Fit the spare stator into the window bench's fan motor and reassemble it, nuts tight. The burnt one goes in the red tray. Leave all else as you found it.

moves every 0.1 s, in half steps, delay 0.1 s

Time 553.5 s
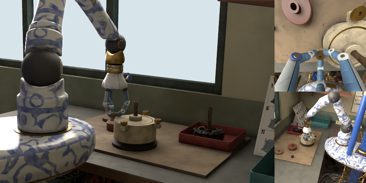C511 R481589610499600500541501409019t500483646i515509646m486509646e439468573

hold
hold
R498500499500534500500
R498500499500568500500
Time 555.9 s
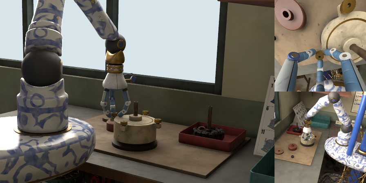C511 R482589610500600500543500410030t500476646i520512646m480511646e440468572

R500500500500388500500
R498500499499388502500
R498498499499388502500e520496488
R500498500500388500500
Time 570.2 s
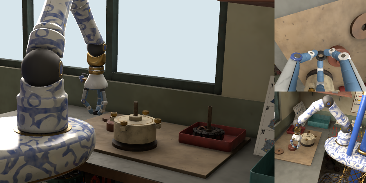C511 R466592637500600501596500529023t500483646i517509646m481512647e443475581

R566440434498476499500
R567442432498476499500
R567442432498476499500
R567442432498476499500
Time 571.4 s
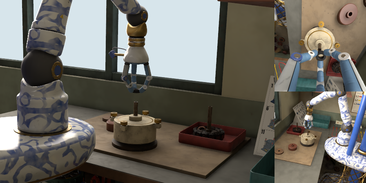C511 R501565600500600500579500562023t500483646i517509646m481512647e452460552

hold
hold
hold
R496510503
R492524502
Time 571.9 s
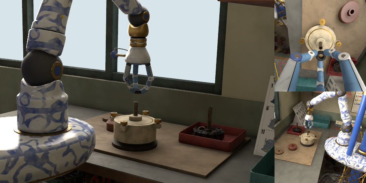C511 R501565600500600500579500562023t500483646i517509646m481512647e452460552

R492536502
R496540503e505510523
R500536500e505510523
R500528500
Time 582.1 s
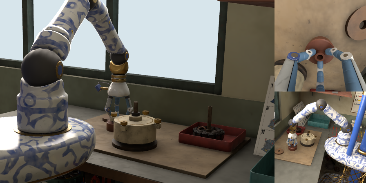C511 R484603646500600500579500562029t500479647i520512646m480511646e454489592

Rt500505500i496498500m504498500
R500502500t500499500i499499500m499500500
R500500500t500508496i491494495m510493495
R500490500t500516492i481489489m519488489
R501476498t500522489i475485484m526484483
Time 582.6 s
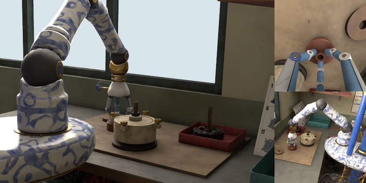C511 R484603646500600500579500562024t500481646i517510646m482511646e454488592

R503456495t500521489i476486485
R504440489
R508426477
R514416467
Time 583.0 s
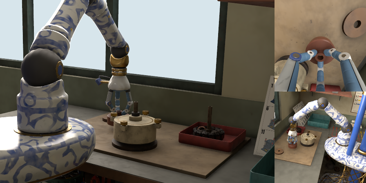C511 R484593645500600500578500562023t500482646i517509645m483511646e453481586

R519412453
R522416444
R525422434
R528430429
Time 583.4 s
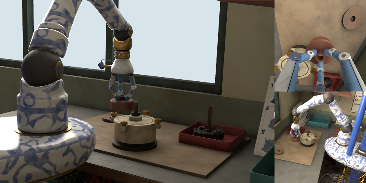C511 R488575635500600501578500562023t500482646i517509645m483511646e452470573

R532438422
R532446417
R532456413
R534468414
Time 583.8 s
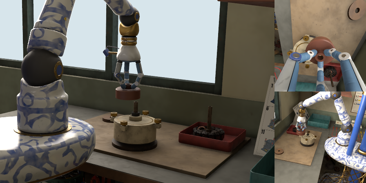C511 R494563618500600501578500562023t500482646i517509645m483511646e451462559

R531484423
R524498436
R517508457
R510512474
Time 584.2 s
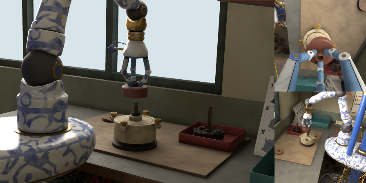C511 R500560603500600501578500562023t500482646i516509645m483511646e451459551

R504510489
R501504498498500499500
Ri476488485m524483484
R500500500
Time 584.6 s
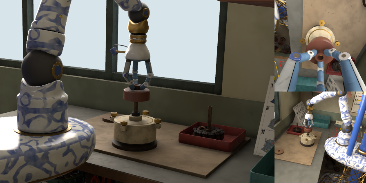C511 R501562601500600500578500562023t500482646i516509645m483511646e451459551

R500502500
R498508499
R497518501
R498528499
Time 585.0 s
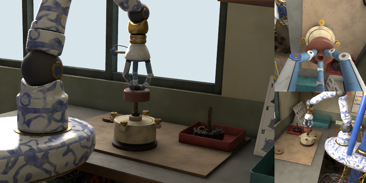C511 R501563601500600500578500562023t500482646i516510645m482510646e451460552

R500534500
R500536500
R500534500
R500528500
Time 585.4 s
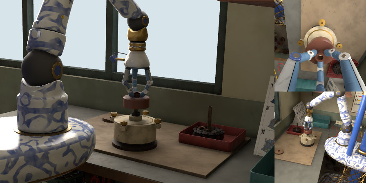C511 R501571601500600500578500562023t500482646i516510645m482510646e453461555

R500520500
R500510500
Ri477487486
hold
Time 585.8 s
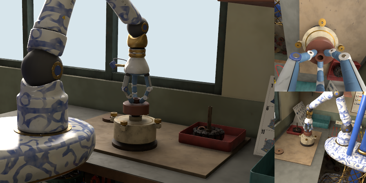C511 R501574601500600500578500562023t500482646i516510645m482510646e454462557

hold
R500512500
R500524500
R500532500
R500530500
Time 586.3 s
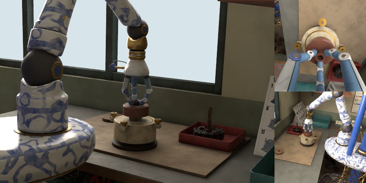C511 R501578601500600500578500562022t500482646i516510645m482510646e455463559

R500524500
R500514500
R500506500
hold
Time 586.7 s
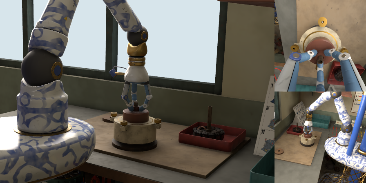C511 R501581601500600500579500562022t500482646i516510645m482511646e457464560

hold
R500504500t500510495i488493494m513492493
R500500500502502501500t500501500i499500500m501500500
Rt500499500i501500500m499500500
R500500500500502500500t500499500i501501500m499500500
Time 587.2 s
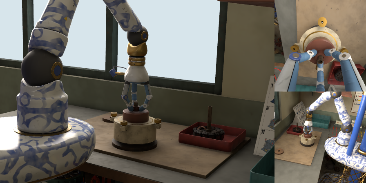C511 R501581601500600500579500561026t500481646i518511646m481512646e457464560

R500498500500502500500t500498500i501501500m498501500
R500490500500502500500t500498500i502501500m498501500
R501474498t500490500i508504500m492504500
R501458498t500485500i512507500m488506500
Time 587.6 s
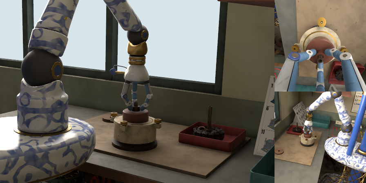C511 R501579601500600500580500560033t500476646i521512646m478513646e456463559

R501446494t500482500i516509500m485508500
R504438484t500482500i517509500m484509500
R511434463500498500500t500483500i517509500m484509500
R519432442i511506500m490506500
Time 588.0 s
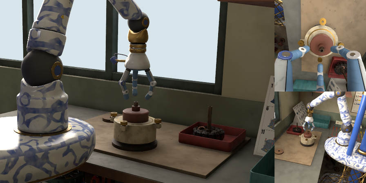C511 R502566597500600500579500561077t500453647i540523646m460523647e452459551

R522436427
R524440424498498499500
R522454432
R519470442
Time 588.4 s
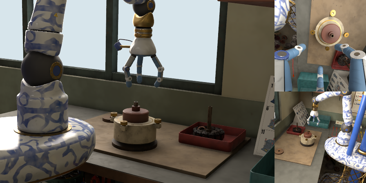C511 R506554582500600501579499562089t500448647i545526646m455526646e447456538

R513490459
R508504473
R505506487
R502502496
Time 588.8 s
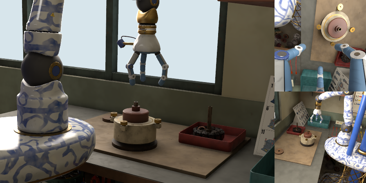C511 R508553575500600500579500562089t500448647i545526646m455526646e447455536

hold
hold
hold
hold
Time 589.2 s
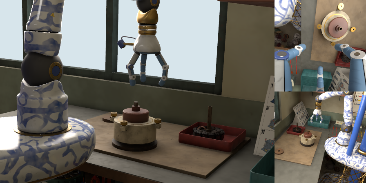C511 R508553576500600500579500562089t500448647i545526646m455526646e447455536

hold
hold
hold
hold
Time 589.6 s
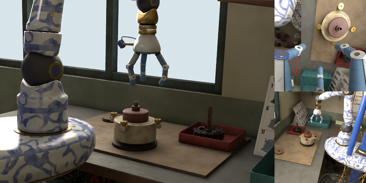C511 R508553576500600500579500562089t500448647i545526646m455526646e447455536

hold
hold
hold
hold
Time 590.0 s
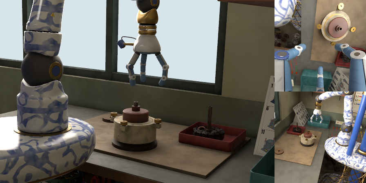C511 R508553576500600500579500562089t500448647i545526646m455526646e447455536

done
